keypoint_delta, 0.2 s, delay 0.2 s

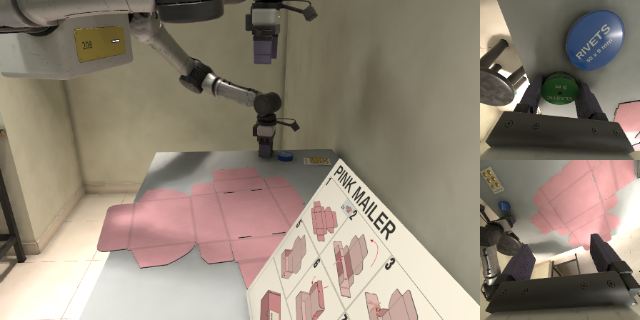R 62 98 881, 0 100 0, -22 0 -98, 94. L 93 466 1203, -1 100 0, -22 0 -98, 57. Base. Camera 483, 0 38 92, 100 0 0

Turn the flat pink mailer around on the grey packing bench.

R500500500 L500501500497501485503501515 B500500500
